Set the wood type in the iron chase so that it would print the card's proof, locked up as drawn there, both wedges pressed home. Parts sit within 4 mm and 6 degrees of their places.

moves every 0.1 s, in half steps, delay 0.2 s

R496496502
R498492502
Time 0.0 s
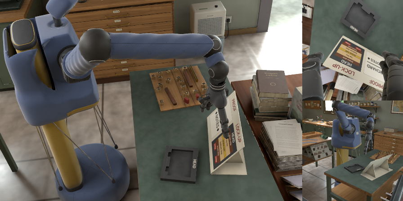C540 R551756515499600500465499594152t500408677i515590678m485590678e442647503

R498484502e508494498
R498472502e508480498
R496460502e508468498
R496450502e506462500
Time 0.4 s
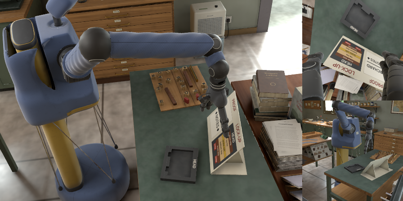C540 R551753515499600501465499594152t500408677i515590678m485590678e442644503

R496440502e506458502
R498446502e508460502
R498452502e508462500
R498458502e508464498
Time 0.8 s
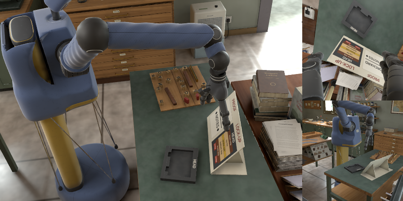C540 R551742515499600501465499594152t500408677i515590678m485590678e441634504

R498454502e508464498
R496454502e508464498
R496452502e508462498
R496454502e508462498
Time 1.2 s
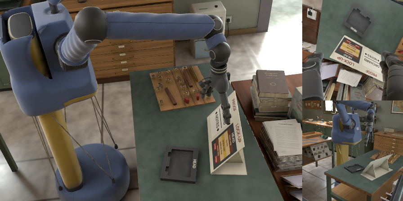C540 R551734515499600501465499594152t500408677i515590678m485590678e441625504

R496452502e508462500
R496454502e508464500
R498454502e508464498
R498456502e510464498
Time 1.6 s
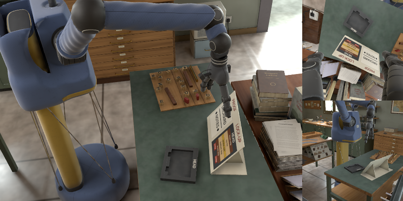C540 R551724515499600501465499594152t500408677i515590678m485590678e441616504

R496454500e508462498
R496458502e508466496
R496466502e510470494
R496480502e510484496
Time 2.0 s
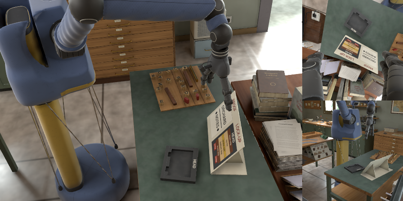C540 R551716515499600501465499594152t500408677i515590678m485590678e441607504

hold
hold
hold
hold
